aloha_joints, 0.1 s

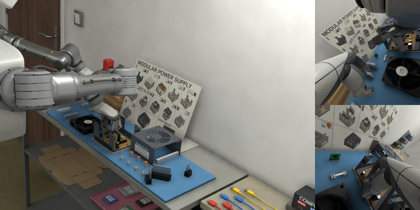R joints 83 9 -90 68 -120 97 -46, 594 57 30, 0 0 -100, 57 -82 0, 0, tips 18 40 122, 19 63 123, 7 48 68, -11 47 60. L joints 51 70 -64 115 62 -44 24, 635 259 109, 0 0 -100, -78 63 0, 44, tips 14 -21 134, 25 -81 135, 7 -81 136, -11 -43 71. Torso joints 782. Base. Camera -435 -1270 922, 64 65 -41, 74 -67 9
[0.893, 1.214, -1.121, 2.002, 1.078, -0.772, 0.421, 0.42, 0.014, -0.021, 0.134, 0.025, -0.081, 0.135, 0.007, -0.081, 0.136, -0.011, -0.043, 0.071, 1.451, 0.158, -1.572, 1.186, -2.095, 1.691, -0.804, 0.00, 0.018, 0.040, 0.122, 0.019, 0.063, 0.123, 0.007, 0.048, 0.068, -0.011, 0.047, 0.060, 0.782, 0.000, 0.000, 0.000]

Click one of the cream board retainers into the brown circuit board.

[0.893, 1.214, -1.121, 2.002, 1.078, -0.772, 0.421, 0.42, 0.014, -0.020, 0.134, 0.025, -0.082, 0.135, 0.007, -0.081, 0.136, -0.011, -0.043, 0.071, 1.450, 0.157, -1.573, 1.185, -2.096, 1.691, -0.805, 0.01, 0.018, 0.039, 0.122, 0.019, 0.063, 0.123, 0.007, 0.048, 0.068, -0.011, 0.047, 0.060, 0.782, 0.000, 0.000, 0.000]
